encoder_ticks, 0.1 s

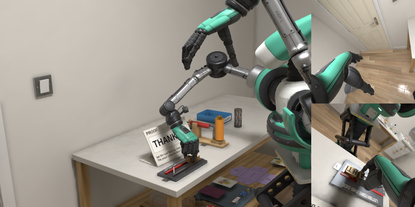R joints -60 139 47 96 145 -71 -112, 411 -156 45, 1 -1 -100, -77 64 -1, 12, tips 15 26 124, 15 62 125, 7 45 63, -10 42 56, -22 42 51. L joints 143 66 -73 91 94 -115 27, 379 356 510, 1 0 -100, -100 0 -1, 96, tips 15 12 123, 21 -106 124, 4 -106 125, -13 -107 122, -28 -104 102. Torso joints 246. Base. Camera 479 1275 652, 4 -97 -25, -100 -3 -4
1361,3630,2588,3139,3694,1238,778,12,15,26,124,15,62,125,7,45,63,-10,42,56,-22,42,51,3675,2802,1223,3088,3123,737,2350,96,15,12,123,21,-106,124,4,-106,125,-13,-107,122,-28,-104,102,246,0,0,2048

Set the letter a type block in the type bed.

1358,3622,2583,3146,3687,1244,774,0,17,43,120,18,45,119,7,45,63,-10,42,56,-21,41,52,3675,2802,1223,3088,3123,737,2350,96,15,12,123,21,-106,124,4,-106,125,-13,-107,122,-28,-104,102,246,0,0,2048
